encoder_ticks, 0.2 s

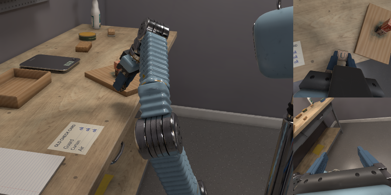R joints 39 -36 10 107 43 76 119, 341 -263 961, 68 49 -54, 49 -86 -16, 94. L joints 8 -30 5 90 -45 96 45, 227 468 975, 21 48 -85, 91 -41 0, 29. Torso joints 246. Camera -676 207 1366, 89 17 -42, 21 -98 4
2497,1644,2165,3269,2534,2918,3401,94,2138,1709,2108,3069,1540,3144,2562,29,246

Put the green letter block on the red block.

2497,1644,2166,3269,2533,2919,3402,94,2102,1778,2074,2975,1557,3122,2453,17,246
